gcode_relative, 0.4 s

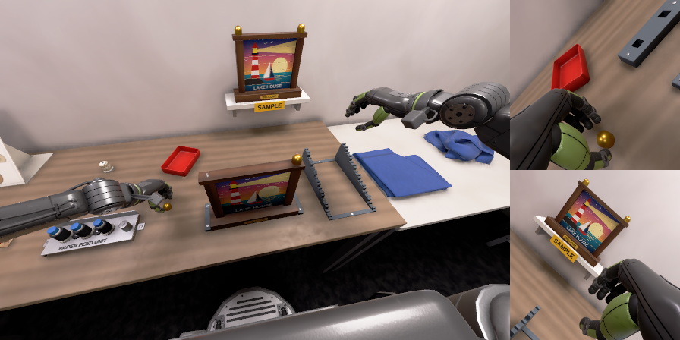R 498 -378 280, 45 12 -89, 85 27 46, 35, tips 15 22 125, 21 72 126, 4 72 126, -12 72 122, -28 75 110. L 460 251 36, 0 0 -100, -97 23 0, 38, tips 15 -20 124, 21 -74 125, 4 -73 125, -13 -74 122, -28 -76 109. Base. Camera 100 -13 554, 66 -10 -74, -15 -99 0

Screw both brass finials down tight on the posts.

T1 G91 G1 X-25.2 Y51.3 Z7.4 A-3.8 B5.8 C13.2 S35.8
T2 G91 G1 X-0.1 Y0.4 Z-18.1 A0.0 B0.0 C0.0 S23.9
T2 M100 (thumb) -1.0 -7.6 0.0
T2 M100 (index) 0.1 8.0 0.1
T2 M100 (middle) 0.0 9.4 0.7
T2 M100 (ring) 0.0 10.0 0.0
T2 M100 (little) -0.1 7.3 0.0
